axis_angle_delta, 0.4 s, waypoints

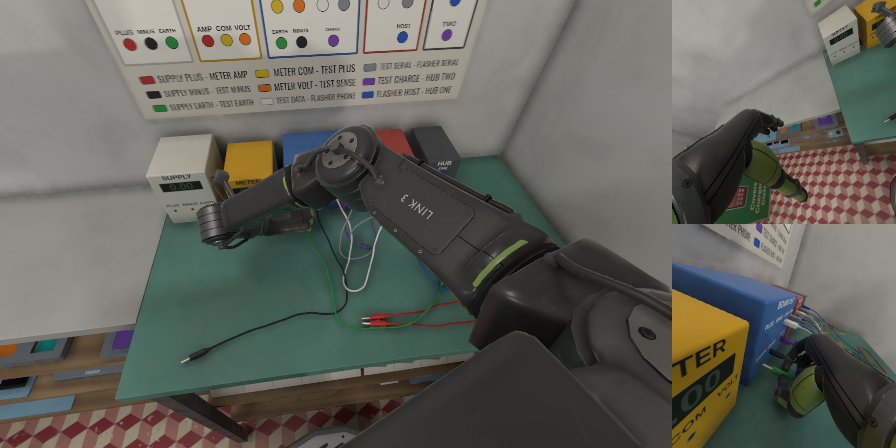R 555 -210 24, 29 -43 -85, -25 -89 37, 0, tips 19 36 106, 20 55 108, 7 45 63, -10 43 55, -23 43 51. L 332 328 258, 0 0 -100, -100 0 0, 96, tips 15 12 123, 21 -106 124, 4 -106 125, -13 -107 122, -28 -104 102. Base. Head -29 49. Camera 90 -35 575, 57 -32 -76, -49 -87 0

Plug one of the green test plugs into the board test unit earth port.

right position: 0.6 -0.2 0.0; rotation: -0.12 -0.15 -0.98 2.5; gripper: 0.1; thumb: 0.1 0.8 -0.4; index: 0.0 -0.9 -0.6; middle: 0.0 0.0 -0.1; ring: -0.1 0.0 0.0; little: 0.0 0.0 0.0
left position: 0.0 0.0 0.0; rotation: 0.96 -0.27 -0.08 0.3
base: -0.1 0.0 0.0
head: -0.7 0.0
